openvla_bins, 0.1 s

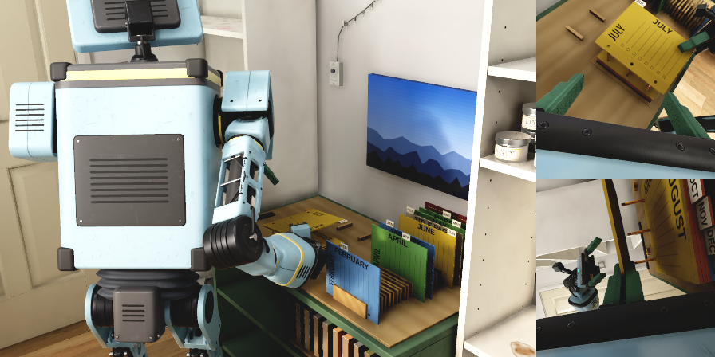R 72 152 1643, -16 -24 96, 10 96 25, 3. L -9 26 1796, 65 75 -9, -48 31 -82, 110. Base. Camera 817, -4 -94 -34

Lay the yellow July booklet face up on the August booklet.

128 131 129 128 128 128 1 128 128 128 128 128 128 255 128 128 128
